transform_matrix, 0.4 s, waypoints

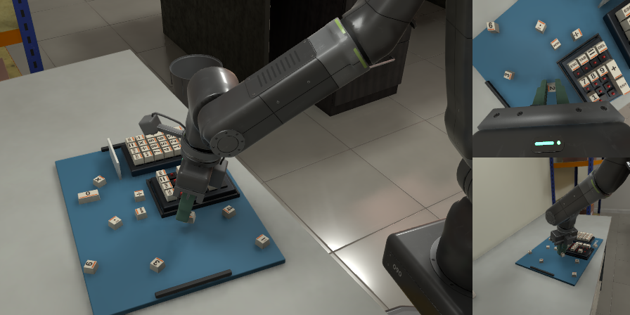R 535 -194 49, 23 -12 -97, -47 -88 0, 15. Base. Camera 697 492 685, -28 -75 -60, -94 35 -1
matrix: 0.851 -0.471 0.231 0.535 -0.455 -0.882 -0.122 -0.194 0.261 -0.001 -0.965 0.049; gripper: 0.015
base: 0.000 0.000 0.000

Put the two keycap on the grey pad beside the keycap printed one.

matrix: 0.965 0.042 0.257 0.520 0.040 -0.999 0.012 -0.212 0.257 -0.001 -0.966 0.074; gripper: 0.012
